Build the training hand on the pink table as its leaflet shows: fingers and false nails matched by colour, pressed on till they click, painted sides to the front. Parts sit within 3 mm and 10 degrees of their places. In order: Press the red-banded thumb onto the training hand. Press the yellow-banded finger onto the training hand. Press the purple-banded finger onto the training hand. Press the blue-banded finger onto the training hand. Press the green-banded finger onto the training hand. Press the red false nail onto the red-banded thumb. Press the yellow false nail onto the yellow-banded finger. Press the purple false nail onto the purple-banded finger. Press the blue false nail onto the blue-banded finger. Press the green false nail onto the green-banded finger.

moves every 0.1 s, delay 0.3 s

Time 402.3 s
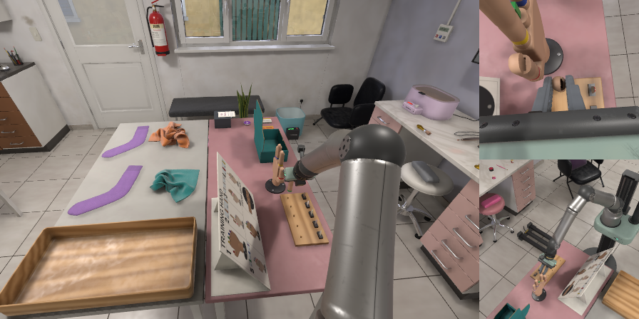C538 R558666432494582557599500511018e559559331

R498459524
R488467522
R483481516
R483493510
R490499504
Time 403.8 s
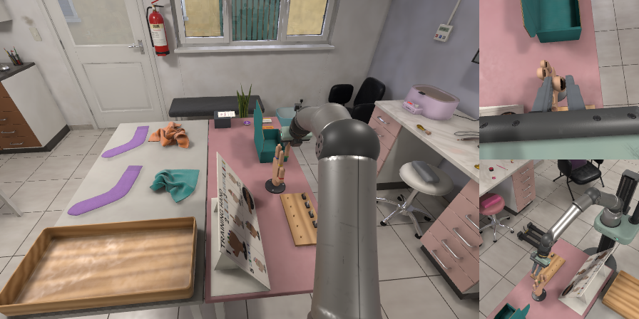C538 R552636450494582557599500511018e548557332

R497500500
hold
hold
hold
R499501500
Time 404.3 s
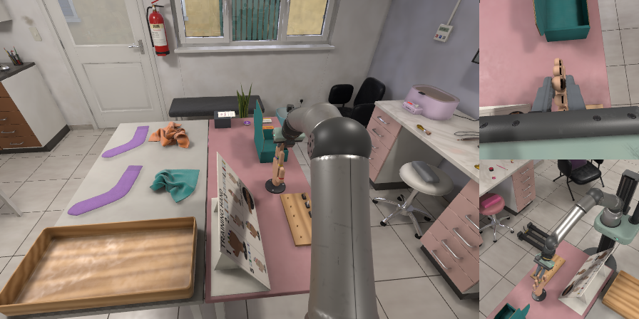C538 R546636449494582557599500510018e544556331

R499502500
R499504500
R500505500
R500506499
R500506499
R500506500500500501500
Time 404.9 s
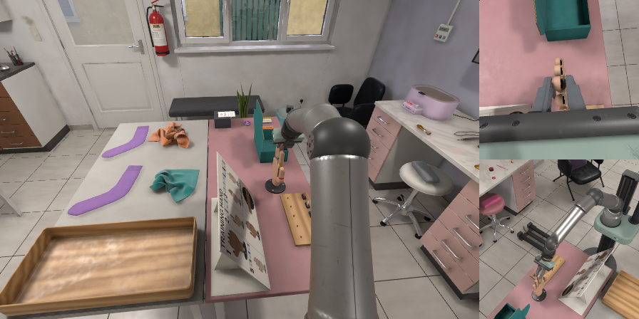C538 R545637449494582557599500511019e544556332

R500506500
R500506500
R500506500
R500506500
R500508500500500500500
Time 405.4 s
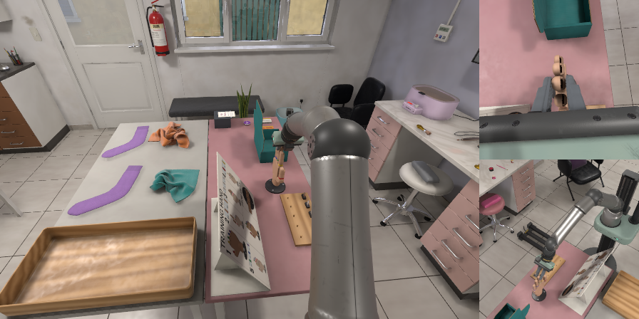C538 R545640449494582557599501510019e545557332

R499510500
R500513500
R500515501
R499517500
hold
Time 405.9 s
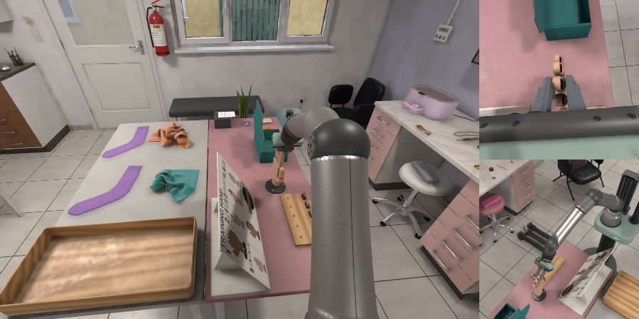C538 R546641450494581559599500510019e545557333

hold
R499515500
R499512500
R499510500
R499507499
R499505499
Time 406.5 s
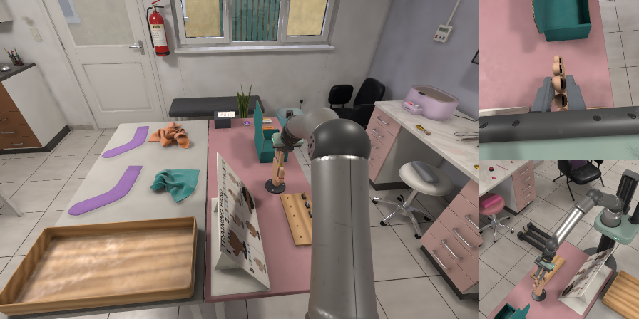C538 R546641450494580559599500510019e545558333

R499502499
R499500499
R499498499
hold
hold
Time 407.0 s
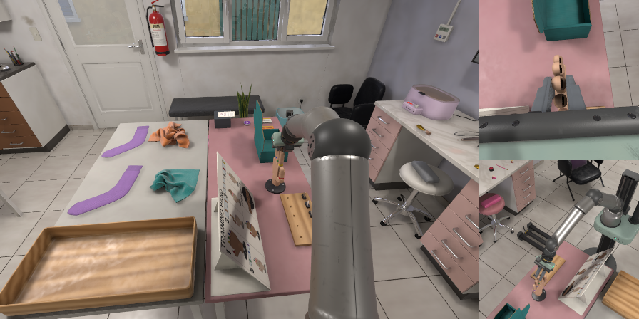C538 R546641449494581559599500510019e545557332

R500500500500500500500
hold
hold
hold
R500500500500500500512
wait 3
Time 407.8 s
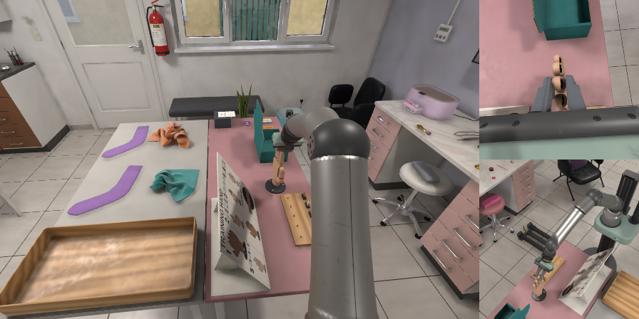C538 R546641449494581558599500510019e545557332

R500497500
R501487499499500500500
R506479497
R520479492498500500500
R531489488496500500500
R531513484495500500500
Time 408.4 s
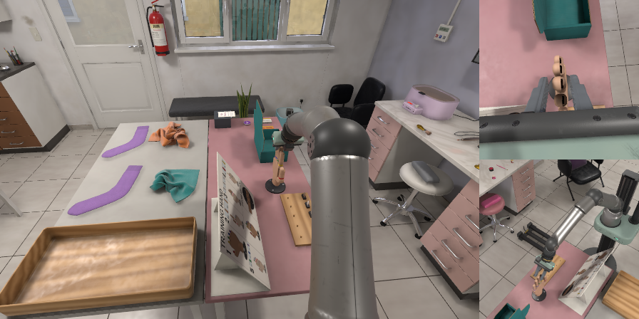C538 R546639449494581558599500510031e545557332

R526534482495500500500
R523543482496500500500
R522544482496500499487
R521544482495500499500
R520544483495500500500
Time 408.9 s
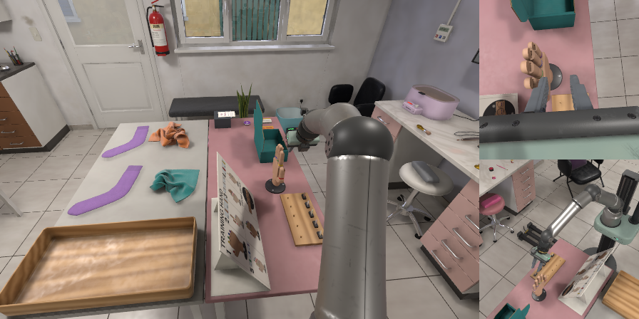C538 R559640442494585552599500510031e552555329

R520544484496500500500
R517543486496500499500
R512540491
R508536494
R503528497499500500500
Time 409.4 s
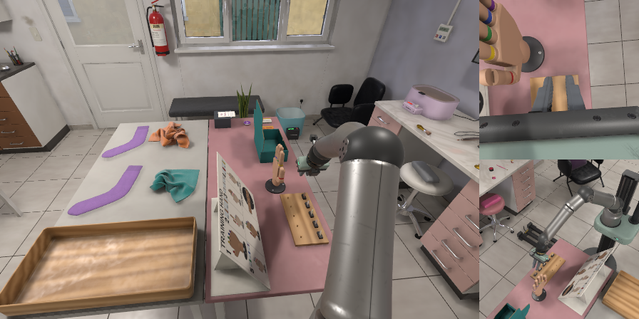C538 R571665433495589545599501510018e561562333

R500518499
R500508500
hold
R500500500
hold
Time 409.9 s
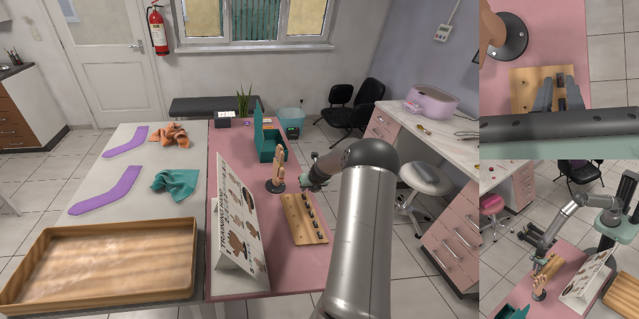C538 R575682430495591542599500511018e565570337

R500502500
R499507501
R499511502
R499512502
R499510502
hold
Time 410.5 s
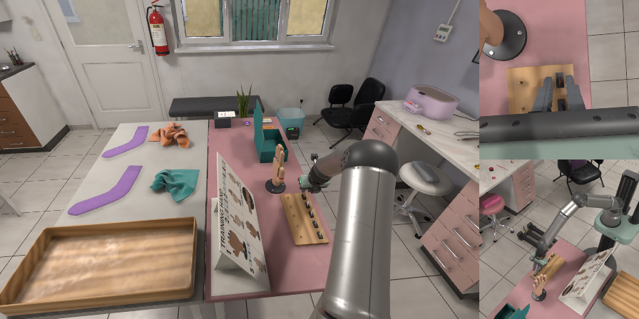C538 R575684430496591542599500510018e565572338

R500502500
R500501500500500500482
hold
hold
hold
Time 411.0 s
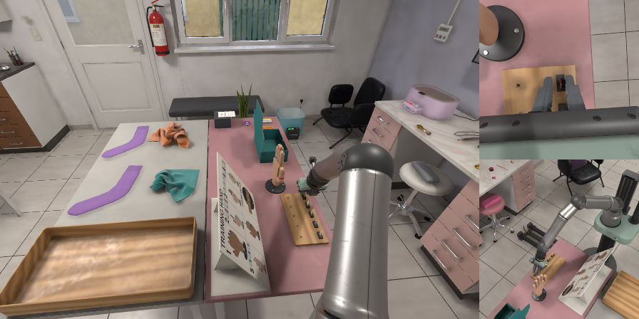C538 R575688431496591542599500510018e566575340

R500491500
R499481500
R491471501
R482465504500500501500
R474460505
